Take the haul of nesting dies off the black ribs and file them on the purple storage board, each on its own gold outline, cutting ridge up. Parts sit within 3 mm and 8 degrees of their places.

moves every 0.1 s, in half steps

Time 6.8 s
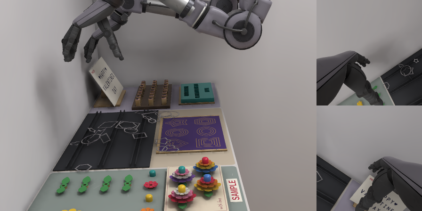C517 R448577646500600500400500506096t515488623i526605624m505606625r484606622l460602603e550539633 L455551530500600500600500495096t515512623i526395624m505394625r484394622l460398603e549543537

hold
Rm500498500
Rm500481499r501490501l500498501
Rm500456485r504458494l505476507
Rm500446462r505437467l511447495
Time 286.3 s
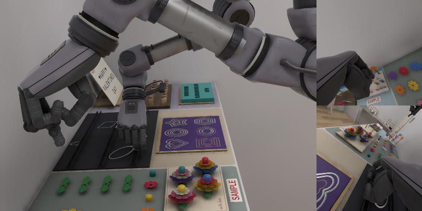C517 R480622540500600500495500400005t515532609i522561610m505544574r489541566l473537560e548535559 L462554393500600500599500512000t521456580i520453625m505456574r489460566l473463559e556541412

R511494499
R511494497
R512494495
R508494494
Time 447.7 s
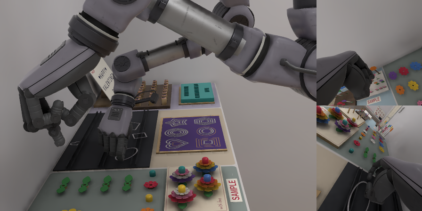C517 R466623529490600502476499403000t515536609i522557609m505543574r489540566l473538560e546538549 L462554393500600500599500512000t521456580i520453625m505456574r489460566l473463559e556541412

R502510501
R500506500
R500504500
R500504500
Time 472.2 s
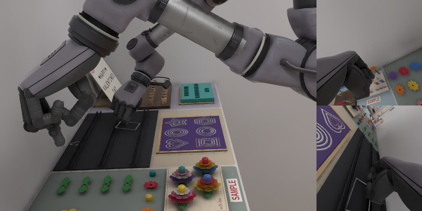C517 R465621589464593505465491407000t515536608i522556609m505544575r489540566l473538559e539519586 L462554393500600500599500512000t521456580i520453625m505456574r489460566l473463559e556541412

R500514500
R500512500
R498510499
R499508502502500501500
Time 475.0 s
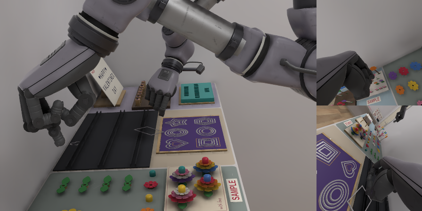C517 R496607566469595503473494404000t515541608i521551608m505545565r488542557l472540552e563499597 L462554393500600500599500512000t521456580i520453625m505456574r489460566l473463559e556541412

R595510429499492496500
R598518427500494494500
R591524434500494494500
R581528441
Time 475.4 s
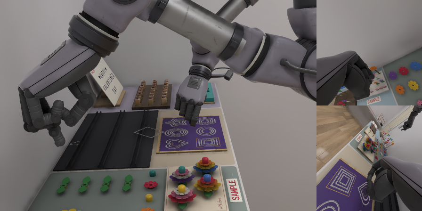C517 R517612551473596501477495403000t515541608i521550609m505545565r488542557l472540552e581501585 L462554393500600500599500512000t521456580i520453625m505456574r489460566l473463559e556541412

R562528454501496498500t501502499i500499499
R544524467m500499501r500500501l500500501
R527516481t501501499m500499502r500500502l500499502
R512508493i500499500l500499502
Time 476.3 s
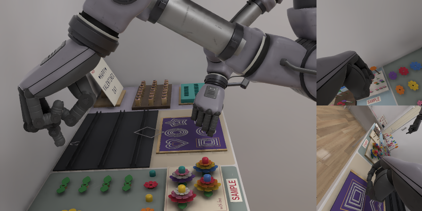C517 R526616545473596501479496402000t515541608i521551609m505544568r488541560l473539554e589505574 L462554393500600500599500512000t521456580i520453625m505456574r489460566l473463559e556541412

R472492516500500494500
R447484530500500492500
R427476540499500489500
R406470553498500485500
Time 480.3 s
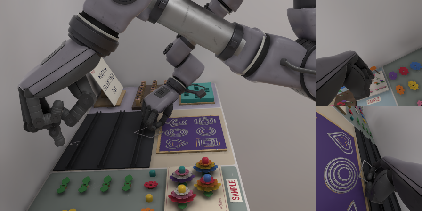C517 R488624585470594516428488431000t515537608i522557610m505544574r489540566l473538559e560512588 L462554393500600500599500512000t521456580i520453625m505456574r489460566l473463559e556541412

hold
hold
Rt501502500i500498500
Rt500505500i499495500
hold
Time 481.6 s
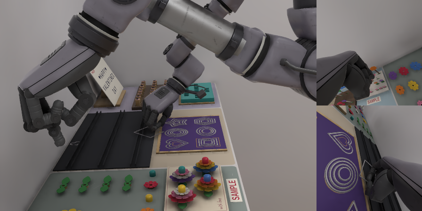C517 R488624585470594516428488431000t515540608i521552609m505544569r489540561l473538555e560512588 L462554393500600500599500512000t521456580i520453625m505456574r489460566l473463559e556541412

R500480500
R502466499500498500500m500500497r500501498l500501498
R508454494500494500500
R529444482501480498500
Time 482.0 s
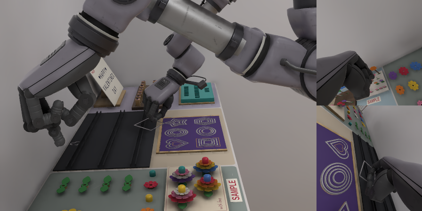C517 R490615584469594515431489428000t515540608i521552610m505544566r488541558l473539553e562505593 L462554393500600500599500512000t521456580i520453625m505456574r489460566l473463559e556541412

R554444466499466496500m500501498r500501499l500501499
R577458453500456494500
R592478445500452492500
R598500438500454492500
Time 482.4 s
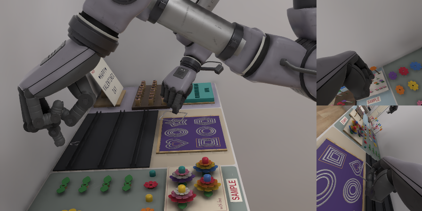C517 R508608572471595506458492410000t515540608i521552610m505545564r488542558l472540552e564491601 L462554393500600500599500512000t521456580i520453625m505456574r489460566l473463559e556541412

R595518441502460494500
R580528451502468494500
R562532462501476496500
R539528476501486498500
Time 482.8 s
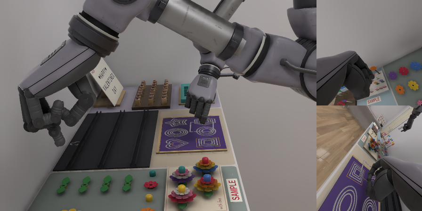C517 R524614562473596500478494403000t515540608i521552610m505545564r488542558l472540552e576496593 L462554393500600500599500512000t521456580i520453625m505456574r489460566l473463559e556541412

R526522485501494498500
R511510493
hold
R499500502
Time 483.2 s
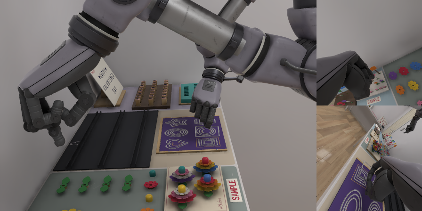C517 R526616561473596500480495402000t515540608i521552610m505545564r488542558l472540552e578498589 L462554393500600500599500512000t521456580i520453625m505456574r489460566l473463559e556541412

hold
R500502500
R499510502
R499520502501498498500
R500526500
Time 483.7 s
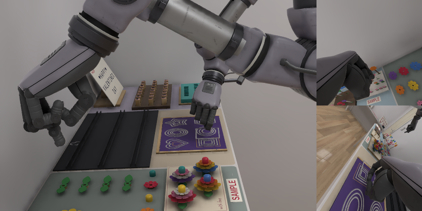C517 R526618561474596500480495402000t515540608i521552610m505545564r488542558l472540552e578501587 L462554393500600500599500512000t521456580i520453625m505456574r489460566l473463559e556541412

R500524500
R500520500
R500516500
R500512500
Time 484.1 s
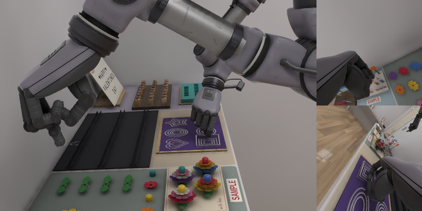C517 R526623561474597500481495402000t515540608i521552610m505545564r488542558l472540552e578505584 L462554393500600500599500512000t521456580i520453625m505456574r489460566l473463559e556541412

R500508500t500503498i500497498
Rt500501500i500499500
Rt500499500i500501500
hold
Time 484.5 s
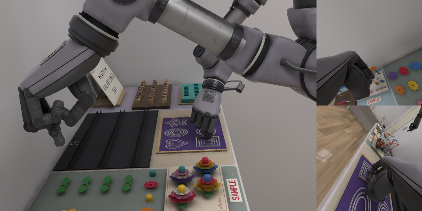C517 R526624561474597500481495402000t515540608i521553610m505545564r488542558l472540552e578506583 L462554393500600500599500512000t521456580i520453625m505456574r489460566l473463559e556541412

Rt500497500i500504500m500499503r500499503l500499502
Rt500493500i500507500m500499506r500499505l500499504
Rm500500506r500499506l500499505
Rm500500506r500499505l500499504
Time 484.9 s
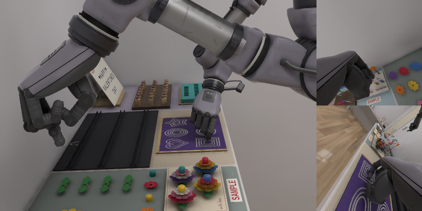C517 R526624561474597500481495402002t515534608i522559610m505544570r489541562l473538556e578506583 L462554393500600500599500512000t521456580i520453625m505456574r489460566l473463559e556541412

Rl500499503
hold
Rm500500501r500500501
Rm500500501
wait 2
R500490500
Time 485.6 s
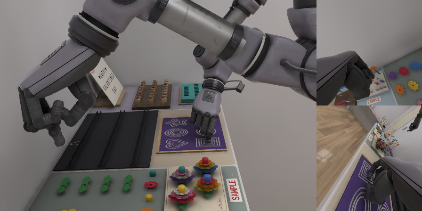C517 R526624561474597500481495402004t515533608i522560610m505544574r489540566l473538559e578506583 L462554393500600500599500512000t521456580i520453625m505456574r489460566l473463559e556541412

R496480501500504500500
R487476502499520496500
R477476499499536491500t500498500i500502500
R469478499499548489500t500495500i500505500
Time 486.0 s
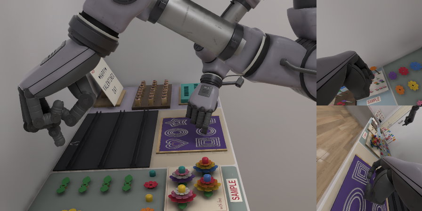C517 R523619561478597503467496406005t515532608i522560610m505544574r489540566l473538559e579502586 L462554393500600500599500512000t521456580i520453625m505456574r489460566l473463559e556541412

R462482501497556489500t500492501i501508500
R460488500495556490500
R458490502495554490500t500496500
R458490502496552493500
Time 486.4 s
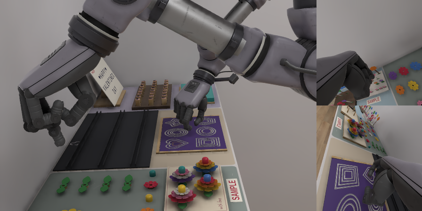C517 R515616562489599507431498428016t515525609i523568610m505544574r489540566l473538559e584503581 L462554393500600500599500512000t521456580i520453625m505456574r489460566l473463559e556541412

R458492502495550494500
R457494504494550494500
R457496504492552493500
R453496504492554493500
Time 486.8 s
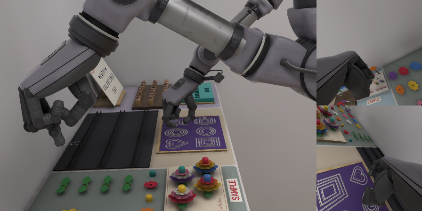C517 R506614563497600504409499459017t515524608i523568610m505544574r489540566l473538559e586510571 L462554393500600500599500512000t521456580i520453625m505456574r489460566l473463559e556541412

R453498504491556495500
R448498507491560495500
R444498506489562496500
R435500507485570500500
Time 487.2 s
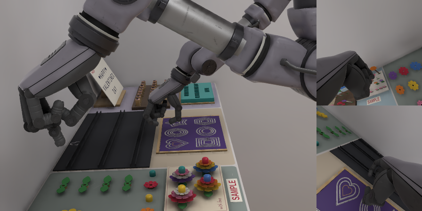C517 R494613563501600495400501503017t515524608i523568610m505544574r489540566l473538559e583517563 L462554393500600500599500512000t521456580i520453625m505456574r489460566l473463559e556541412

R429502507485576502500
R422502508482580503500
R420502507484580505500
R418502508485582508500
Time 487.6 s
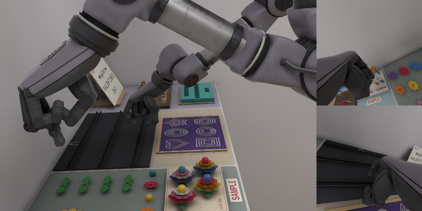C517 R478614565493598484418503558017t515524608i523568610m505544574r489540566l473538559e573527555 L462554393500600500599500512000t521456580i520453625m505456574r489460566l473463559e556541413

R417504506486582510500
R415508505488582511500
R408510505490584514500
R405514504491582516500
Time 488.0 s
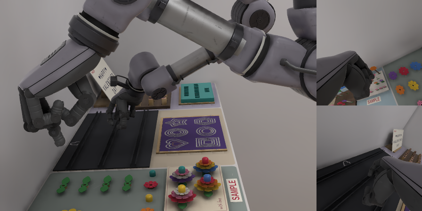C517 R458615566473595485467506594017t515524608i523568610m505544574r489540566l473538559e555537544 L462554393500600500599500512000t521456580i520453625m505456574r489460566l473463559e556541413

R403516504495580517500
R410516502498568514500
R422516501499554510500
R445514502500538508500
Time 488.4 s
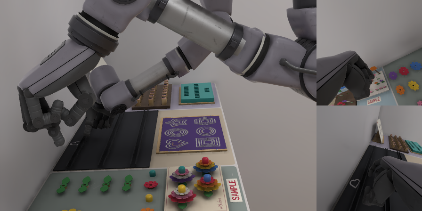C517 R438618568459591500517508598017t515524608i523568610m505544574r489540566l473538559e528541535 L462554393500600500599500512000t521456580i520453625m505456574r489460566l473463559e556541413

R465510500500524506500
R485506502
R496500501500502500500
hold
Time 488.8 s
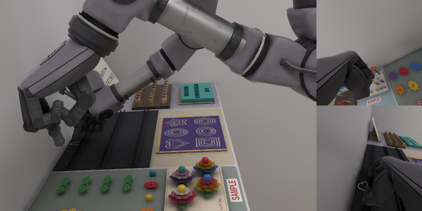C517 R433619568456590505528509596017t515524608i523568610m505544574r489540566l473538559e520540533 L462554393500600500599500512000t521456580i520453625m505456574r489460566l473463559e556541412

hold
R492506500
R484512499501502498500
R482512499
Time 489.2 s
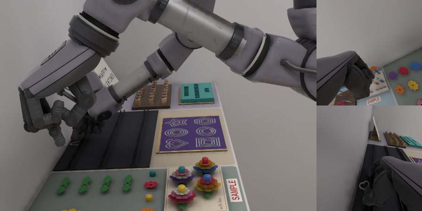C517 R431621568457590505528508596017t515524608i523568610m505544574r489540566l473538559e517539532 L462554393500600500599500512000t521456580i520453625m505456574r489460566l473463559e556541412

R485514500499502498500
R494516500
R496512501
R500510500
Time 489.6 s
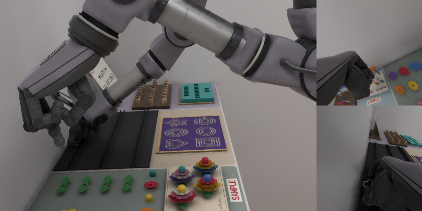C517 R429624568458591505529509595017t515524608i523568610m505544574r489540566l473538559e511538532 L462554393500600500599500512000t521456580i520453625m505456574r489460566l473463559e556541412

R502510501
R500508500
R500506500
R500504500
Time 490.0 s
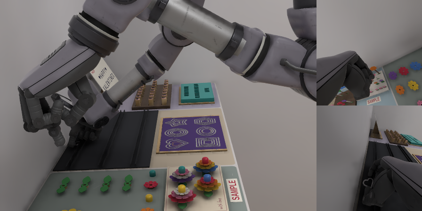C517 R429626568458591505529509595017t515524608i523568610m505544574r489540566l473538559e510537532 L462554393500600500599500512000t521456580i520453625m505456574r489460566l473463559e556541412

hold
hold
R501502498504500501500i500501500
R501502498506500502500
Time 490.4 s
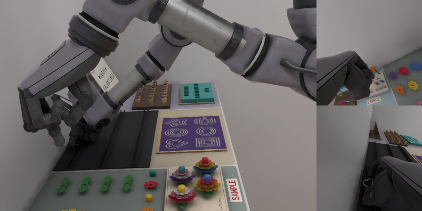C517 R429626568457590507529507595017t515524608i523569609m505544574r489540566l473538559e509537531 L462554393500600500599500512000t521456580i520453625m505456574r489460566l473463559e556541412

hold
hold
Rm500499501
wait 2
R500502500
R500502500498500499500t500501500i500498500
Rt500504500i500495500m500501499
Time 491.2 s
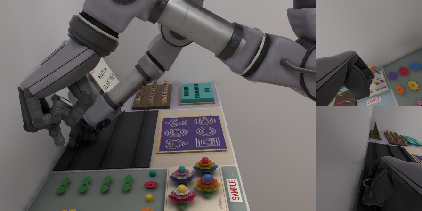C517 R429626568457590507529507595016t515524608i523569609m505543575r489540566l473538559e509537531 L462554393500600500599500512000t521456580i520453625m505456574r489460566l473463559e556541412

hold
Ri500495500
Rt500502500i500495500
Rt500498500i500499500
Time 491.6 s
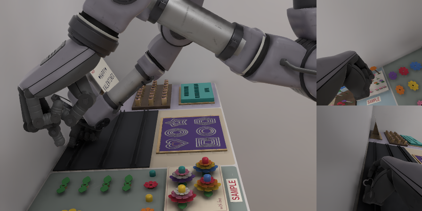C517 R429626568458590507529507595011t515527608i522564610m505544574r489540566l473538559e509537531 L462554393500600500599500512000t521456580i520453625m505456574r489460566l473463559e556541412

Rt501501499i500497498m500500498r500500498l500500499
Rt501502499m500500497r500500497l500500497
Rt500504499i499496498m500500497r500500497
Rt500505499m500500497r500500497l500500498
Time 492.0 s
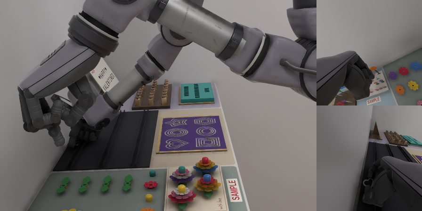C517 R429626568457590507529507595012t516527608i522563609m505544572r489540563l473538557e509537531 L462554393500600500599500512000t521456580i520453625m505456574r489460566l473463559e556541412

Rm500500497r500500497l500500498
Rt500504499m500500497r500500497l500500498
Ri499496499m500500497r500500497l500500498
Rm500500497r500501498l500501498
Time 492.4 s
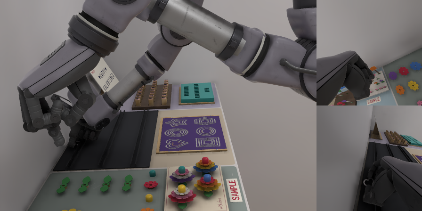C517 R429626568457590507529507595010t516528608i522562609m505544568r489540559l473538554e509537531 L462554393500600500599500512000t521456580i520453625m505456574r489460566l473463559e556541412

R502500501i500496499m500500497
R502498501r500501499
R502494501r500501499l500501499
R500490500r500501499
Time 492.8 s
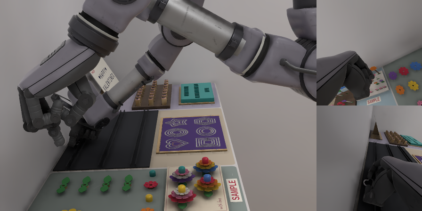C517 R429625568457590506529507595009t515528608i522561609m505544565r488541558l473539553e510538531 L462554393500600500599500512000t521456580i520453625m505456574r489460566l473463559e556541412

R500486500t500501499i500499499m500500501r500500501l500501500
R502482501t500501500m500500502l500500501
R504482499r500500502l500499502
R506482500t501503500i500498500
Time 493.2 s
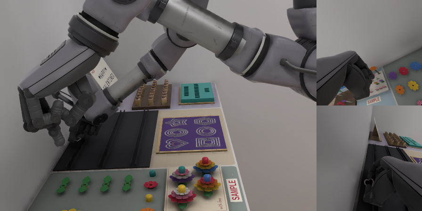C517 R430621568457590507529507595009t515529608i522560609m505544567r488542559l473539553e513538532 L462554393500600500599500512000t521456580i520453625m505456574r489460566l473463559e556541412

R513484500
R519488500
R517494499t500502500i500498500m500500501r500499501
R513496498i500498500
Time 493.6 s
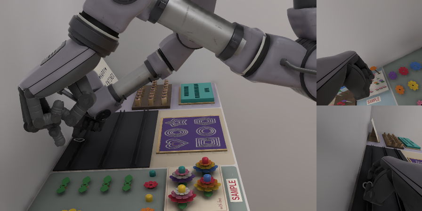C517 R433619568457590507529507595005t516531608i522558609m505544567r488541560l473538554e519540532 L462554393500600500599500512000t521456580i520453625m505456574r489460566l473463559e556541412

Rt499502501i500498501m500499507r500499506l500499505
Rt500504501i500496501r500499506
Rt500505500i500496500
R500500500t500505500i500495500
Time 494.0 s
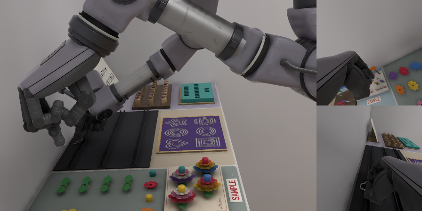C517 R434619567457590507529507595000t516535609i521554610m505543574r489540566l473537559e520540532 L462554393500600500599500512000t521456580i520453625m505456574r489460566l473463559e556541412

Rt500504500i500496500
R500494500t500504500i500497500
R500486500t500504500
R500482500t500502499
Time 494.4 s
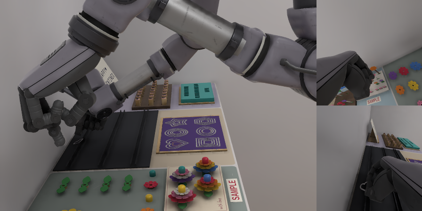C517 R434617567457590507529507595000t516540609i521551610m505543574r489540566l473537559e521540532 L462554393500600500599500512000t521456580i520453625m505456574r489460566l473463559e556541412

R502482501t500502498i499496498m500500499r500500499l500500499
R500490500m500500497r500500497l500500498
Rl500500498
Rm500500497r500500497l500500498
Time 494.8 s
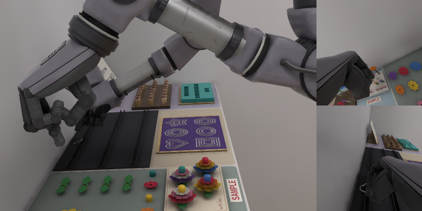C517 R434615567457590507529507595000t515539608i521549610m505543572r489540564l473537557e522540532 L462554393500600500599500512000t521456580i520453625m505456574r489460566l473463559e556541412

Rm500500497r500501498l500501498
Rr500501498
Rt505504501i500506504m500500502
Rt527517500i503535513m500502524r501497511l500499503
Rt541531492i506566506m500535553r500513545l500501525
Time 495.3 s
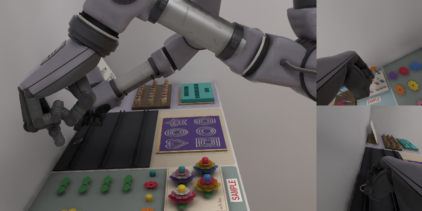C517 R434615567457590507529507595000t525544610i522561617m505542577r489539564l473538556e522540532 L462554393500600500599500512000t521456580i520453625m505456574r489460566l473463559e556541412

Rt538542479i508579483m500590542r496562556l494532547
Rt516545469i505551480m500604504r491603521l486571534
Rt499534473r492586489l483579501
Rt490520485i501509491m500517490r497533486l491542489
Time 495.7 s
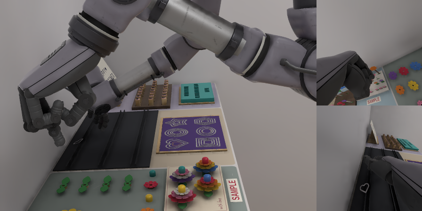C517 R434615567457590507529507595031t563596580i530637603m505646609r481633608l460603600e522540532 L462554393500600500599500512000t521456580i520453625m505456574r489460566l473463559e556541412

Rt492506497i500498502m500497502r499506496l498511493
Rt496491507i497471521m500464518r502483511l500498502
Rt493475512i493436529m500419505r506439513l505475511
Rt483462510i492418516m500409470r508409483l513436499
